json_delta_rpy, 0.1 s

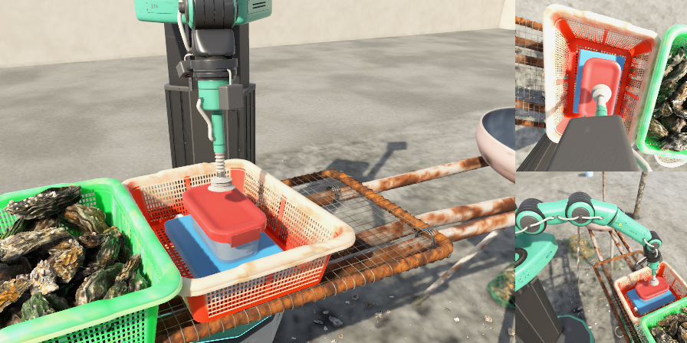R 579 330 137, 13 8 -99, 87 -48 8, 40. Camera 1137 578 449, -86 -29 -42, -32 95 0

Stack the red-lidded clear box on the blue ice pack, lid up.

{"arm": {"position": {"x": -0.4, "y": -0.7, "z": 21.2}, "rotation": {"roll": 2.4, "pitch": -3.5, "yaw": -0.1}}}
